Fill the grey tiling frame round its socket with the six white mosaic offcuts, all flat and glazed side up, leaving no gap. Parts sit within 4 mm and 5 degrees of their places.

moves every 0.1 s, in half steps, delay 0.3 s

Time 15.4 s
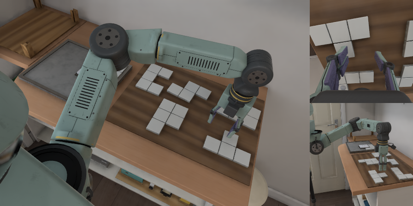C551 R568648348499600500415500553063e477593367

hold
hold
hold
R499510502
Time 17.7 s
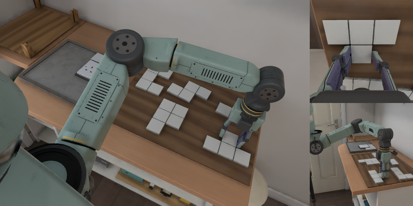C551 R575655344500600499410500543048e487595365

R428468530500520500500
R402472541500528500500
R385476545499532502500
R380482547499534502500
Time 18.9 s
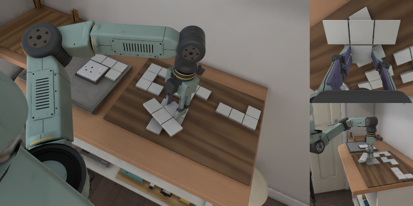C551 R526644363501600500440500580048e434598367

R380500547499534502500e408496438
R378500548499536502500e415504436
R378498548499534502500e425500434
R379498549501534503500e436494434
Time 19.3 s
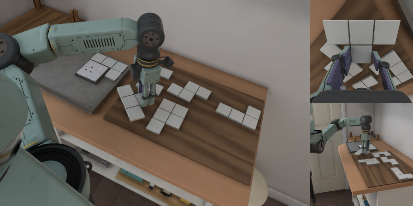C551 R498644375501600500465500594048e411601358

R379498549501534503500e445486433
R379500551500534500500e451498440
R382500548500534500500e462504450
R378500548499536502500e468494451
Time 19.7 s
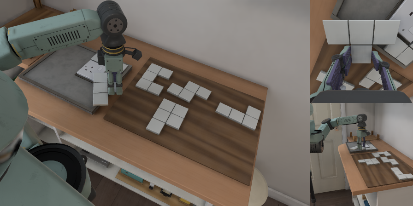C551 R473644385500600500489500599048e394601344

R379500549501534503500e475498460
R381502550502534501500
R387510548502534501500e483514478
R392514543501532503500e492492482
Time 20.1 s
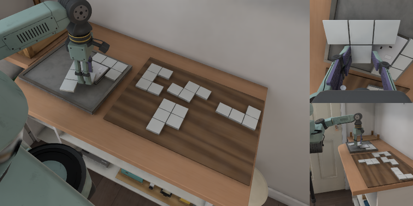C551 R447644396501600499515501599048e385601332

R416514533501524503500e496492488
R444512523501516503500
R473510513
R494508504
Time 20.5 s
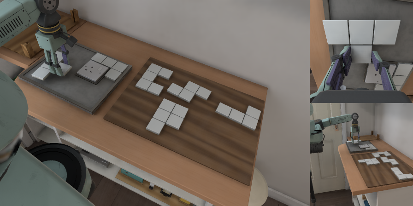C551 R423646406501600499538500592048e382602327

R502504501
hold
hold
hold
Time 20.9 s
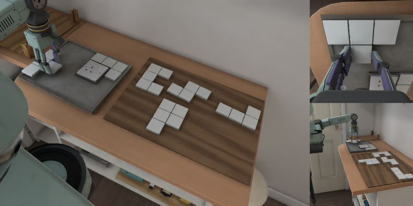C551 R415649409500600500545500589048e381603327

R500502500
R499506497502502501500
R499508497
R500508500
R502508501
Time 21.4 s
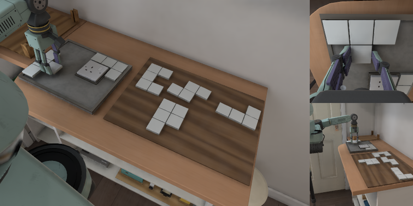C551 R415649409500600500545500589048e381603327

R502508501
R500508500
R500506500
R500504500
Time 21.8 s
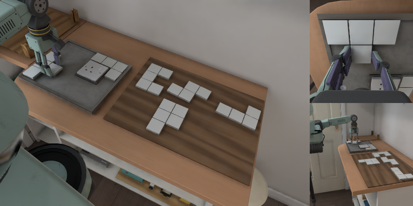C551 R415651408500600500546500589048e380605326

hold
hold
R500500500500500500510
R500500500500500500508
hold
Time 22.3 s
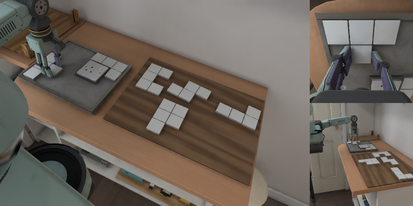C551 R415652408500600500546500589048e380605326

hold
R500496500
R500486500
R510476496500504500540
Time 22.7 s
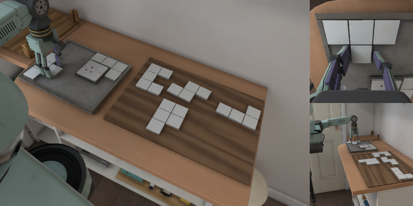C551 R415652408500600500546500589056e380605326

R529472488500510500540
R557474475500522500540
R586482463500536500540
R608490455500546500540
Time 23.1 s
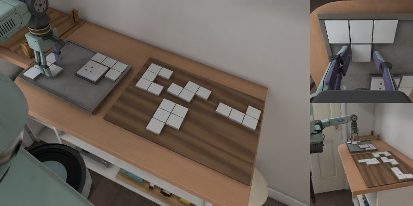C551 R416650408500600500546500589057e381604326

R613496452498546499535
R619498448498548499500
R619500448498548499500
R622502447498550499500
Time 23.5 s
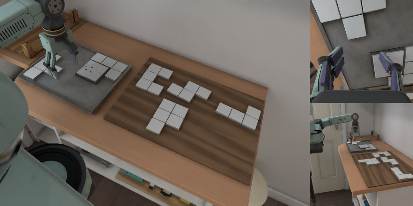C551 R432646401499600501565500576087e382602327

R623502450498552499500
R621504451499550497500
R621508449499550497500
R622512447498550499500e563494564
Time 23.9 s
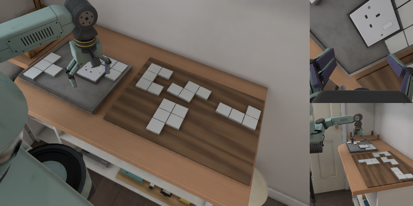C551 R457646390499600500588501548113e387601336

R621512449500550500500e573492565
R619512450501548498500e580496564
R617514449499548497500e592500562
R616516451498548499500
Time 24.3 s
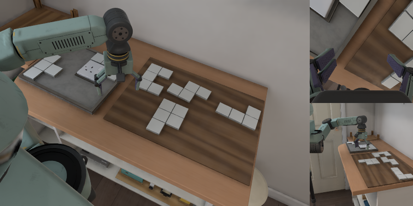C551 R482647379499600500599501513113e399600348

R615516453499546497500
R600516458501540498500
R570514470501528498500
R542512482501518498500
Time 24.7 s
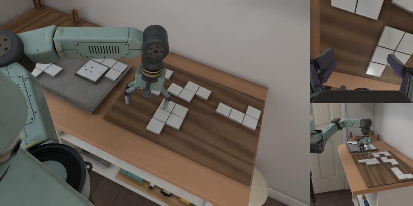C551 R507650369499600500598501478113e418600362

R517510494
R503508499
hold
hold
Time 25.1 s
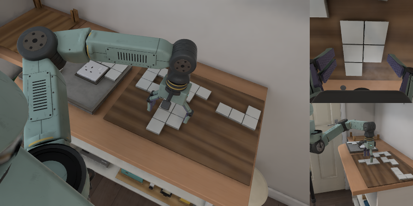C551 R523653362499600500590501457113e434601368

hold
R501506503
R501512503498500499493
R499512502
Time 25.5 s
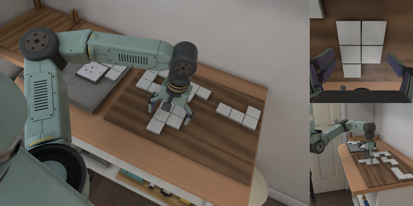C551 R523654362500600501590500456113e434601368

R500510500
R500506500
R500504500
hold
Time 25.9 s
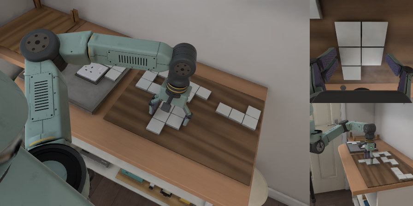C551 R523656362500600500590499456107e433602369

R500500500500500500483
hold
hold
hold
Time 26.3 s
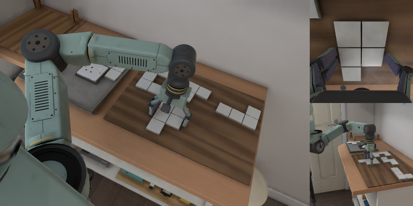C551 R523657362500600500590500456106e433603369

hold
hold
hold
hold
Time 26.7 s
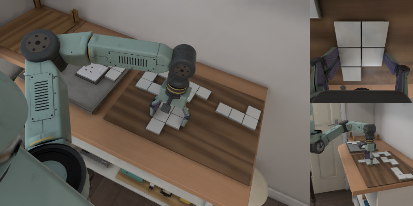C551 R523657362500600500590500456098e433603369

R500490500
R497480501500498500500
R490472503500488500500
R480470507500474500500
R467470513500456500500
R454472518500442500500
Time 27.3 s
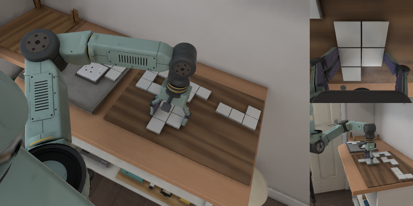C551 R524656362500600500590499456098e433602369

R447476520500434500500
R443480520499428502500
R443488520499426502500e449468460
R444494523500426500500e450488468
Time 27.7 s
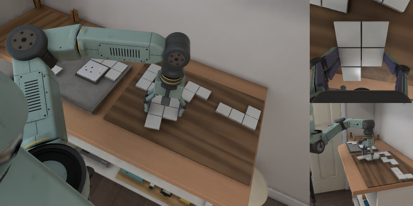C551 R517649364501600500599499484098e427598365

R442498522500426500500e451512476
R444500521500428500500e455506473
R443500520499426502500e456488463
R443498520499428502500e460482460
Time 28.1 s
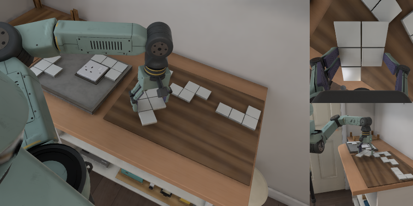C551 R505647369501600500593500537098e415593357

R444498523502428501500e459504469
R444498523502426501500e459516473
R443498520500426500500
R443498520499426502500
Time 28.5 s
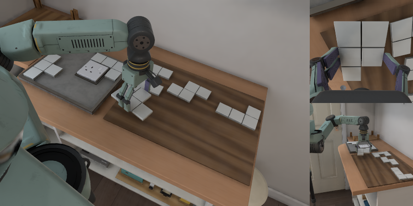C551 R493647373500600500561500579098e406593351

R444498521499428502500
R444500523499426502500e468498466
R442500522500426500500e467520474
R443498520502428501500
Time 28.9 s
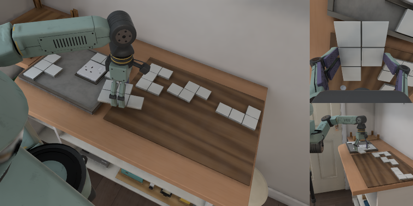C551 R481646378500600500512500599098e398593344

R443500520500426500500
R443502520499426502500
R444508521500430500500e479504472
R450512519502436501500e479524483
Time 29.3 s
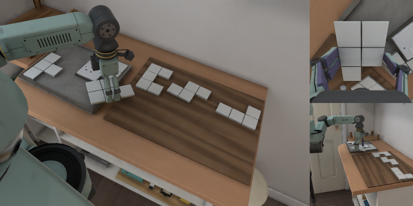C551 R469647383500600500459500591098e391594337

R460516514500448500500
R475514509499466502500
R485510505499482502500
R495506502
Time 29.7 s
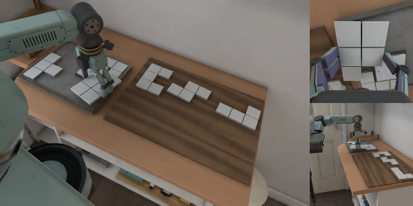C551 R459648386500600500423500564098e387595331

R499504502
R500502500500500500500
hold
hold
